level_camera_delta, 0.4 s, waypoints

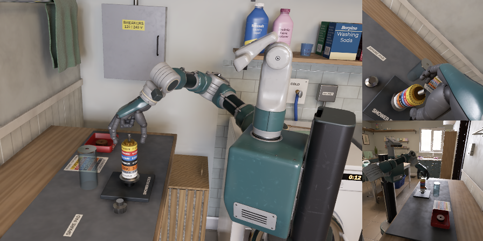R -141 396 891, 0 100 -1, -100 0 -3, 66, tips 15 7 124, 24 87 126, 6 87 125, -10 40 66, -21 40 59. Base. Camera 580, 2 34 94, 100 -5 0

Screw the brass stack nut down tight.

R501498499500500500489t500506500i500497500m500494500r500500500l501500499 B500500500
